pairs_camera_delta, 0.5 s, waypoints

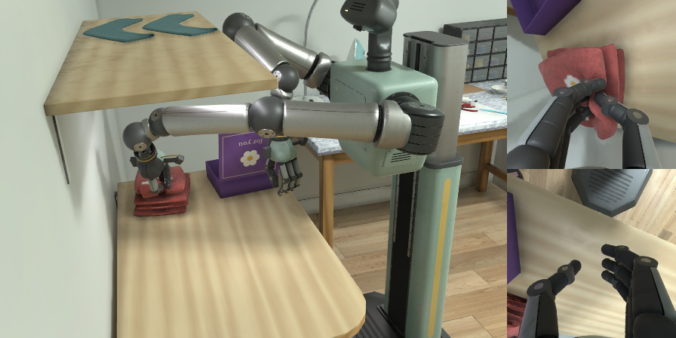R 79 46 1466, 5 91 42, 63 30 -72, 30, tips 0 -25 145, 23 23 147, 0 23 146, -23 22 147. L -276 42 1516, 11 54 83, -6 84 -54, 1, tips 0 12 142, 23 11 141, 0 -6 148, -23 4 144. Base. Camera 750, -5 -91 -41

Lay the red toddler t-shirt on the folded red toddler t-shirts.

R: position x=+0 y=+0 z=+0 grip=+1 thumb thumb_x=+0 thumb_y=+0 thumb_z=+0 index index_x=+0 index_y=+0 index_z=+0 middle middle_x=+0 middle_y=+0 middle_z=+0 ring ring_x=+0 ring_y=+0 ring_z=-1 | L: position x=+3 y=+4 z=+0 grip=-1 thumb thumb_x=+0 thumb_y=-15 thumb_z=-7 index index_x=+0 index_y=+0 index_z=+0 middle middle_x=+0 middle_y=+17 middle_z=-8 ring ring_x=+0 ring_y=+5 ring_z=-2
